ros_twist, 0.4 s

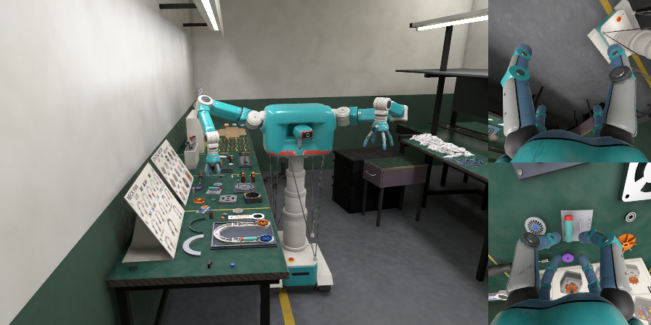R 293 -524 900, 0 0 -100, 57 -82 -1, 40, tips 0 -27 123, 27 0 123, 0 27 123, -27 0 123. L 393 359 1072, 0 0 -100, 0 -100 0, 126, tips 0 73 123, 73 0 123, 0 -73 123, -73 0 123. Base. Camera 2071 -407 1516, -95 3 -30, 4 100 -2

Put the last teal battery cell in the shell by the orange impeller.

right_twist: {linear: {x: -0.001, y: -0.001, z: -0.015}, angular: {x: 0.00, y: 0.00, z: 0.01}}
right_gripper: {position: 0.040}
right_thumb: {thumb_x: 0.000, thumb_y: 0.000, thumb_z: 0.000}
right_index: {index_x: 0.000, index_y: 0.000, index_z: 0.000}
right_middle: {middle_x: 0.000, middle_y: 0.000, middle_z: 0.000}
right_ring: {ring_x: 0.000, ring_y: 0.000, ring_z: 0.000}
left_twist: {linear: {x: 0.000, y: 0.000, z: 0.000}, angular: {x: 0.00, y: 0.00, z: 0.00}}
left_gripper: {position: 0.126}
left_thumb: {thumb_x: 0.000, thumb_y: 0.000, thumb_z: 0.000}
left_index: {index_x: 0.000, index_y: 0.000, index_z: 0.000}
left_middle: {middle_x: 0.000, middle_y: 0.000, middle_z: 0.000}
left_ring: {ring_x: 0.000, ring_y: 0.000, ring_z: 0.000}
cmd_vel: {linear: {x: -0.003, y: 0.000}, angular: {z: 0.000}}
